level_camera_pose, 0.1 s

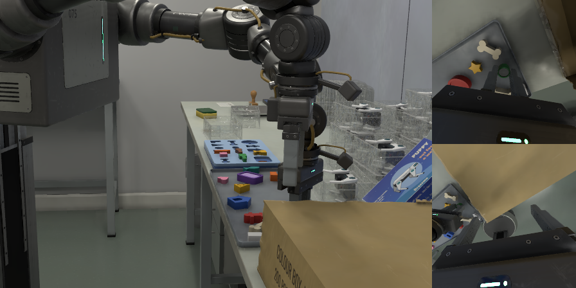R 130 248 925, 0 100 0, -22 0 -98, 110. L 173 408 1121, 0 100 0, -56 0 -83, 26. Camera 452, 0 22 98, 100 -2 0
R533562481500600500478500402110 L543602530500600500444500417026

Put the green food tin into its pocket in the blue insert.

L542598534500600500445500416000
